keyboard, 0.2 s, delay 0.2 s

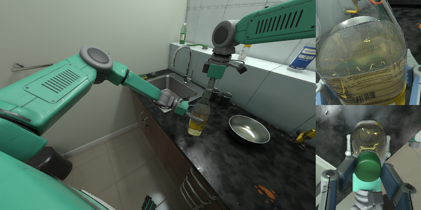R 222 260 393, 0 100 0, -47 0 -88, 36. L 226 400 391, 92 26 -30, -31 -1 -95, 77. Base. Camera 539, 0 65 76, 100 0 0

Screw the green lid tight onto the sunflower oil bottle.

R> a1 e22 x10 L> x5
